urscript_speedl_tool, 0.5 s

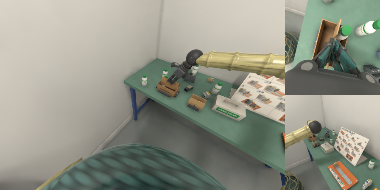R 218 456 574, -31 91 26, 62 -1 78, 2. Base. Camera 557, 0 73 68, 100 0 0

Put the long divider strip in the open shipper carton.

speedl(in_tool([-0.021, 0.000, 0.048, 0.12, -0.01, 0.05]), a=5)
rq_move(255)
set_base([0.000, 0.000, 0.000])
